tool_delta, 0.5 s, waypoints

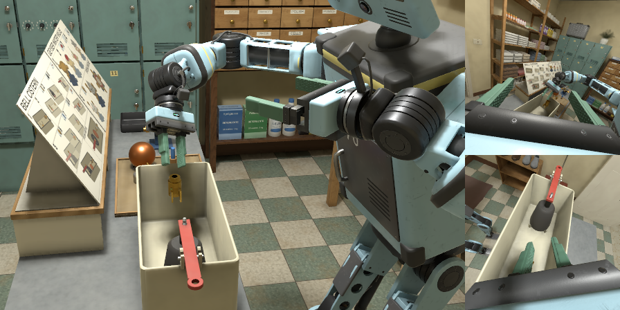R -120 548 1064, 13 72 -68, -75 -38 -54, 35. L 80 264 746, -73 7 68, 68 -4 73, 110. Base. Camera 798, 1 44 90, 100 -3 0

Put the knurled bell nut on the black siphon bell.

R371421403525477447500 L500500500 B500500500
